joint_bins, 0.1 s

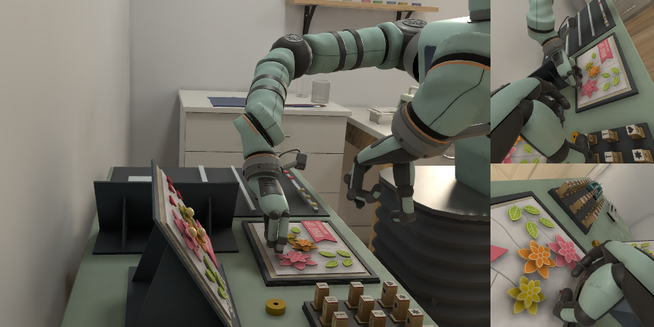R joints 98 13 -96 66 127 -35 -25, 477 183 811, 0 7 -100, 0 100 7, 11, tips 14 23 89, 14 57 91, 6 36 62. L joints 62 114 -67 119 150 -50 -47, 397 360 935, 0 0 -100, -47 88 0, 25, tips 13 -13 91, 13 -65 92, 6 -36 63. Torso joints 196. Base. Camera 658 920 1152, -17 -95 -26, -99 16 5

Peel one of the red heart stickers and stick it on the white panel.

128 128 128 128 128 128 128 38 128 128 128 128 128 128 128 128 128 128 128 128 128 128 128 128 81 128 128 128 128 128 128 128 128 128 128 128 128 128
